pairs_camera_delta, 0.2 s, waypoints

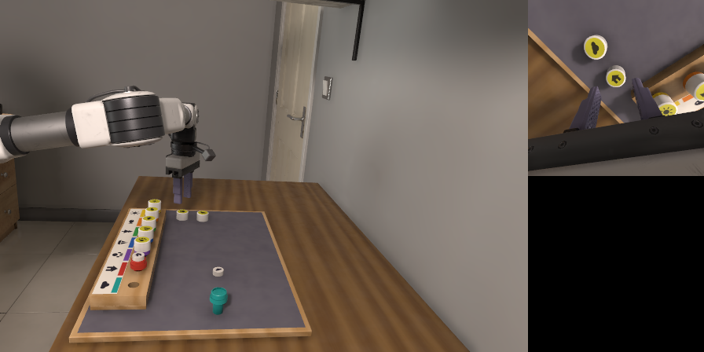R -224 55 1101, -8 96 28, -28 25 -93, 45. Base. Camera 459, 9 -96 -28

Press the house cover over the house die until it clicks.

position x=-1 y=+6 z=+2 | base forward=+0 left=+0 turn_left=+0.0
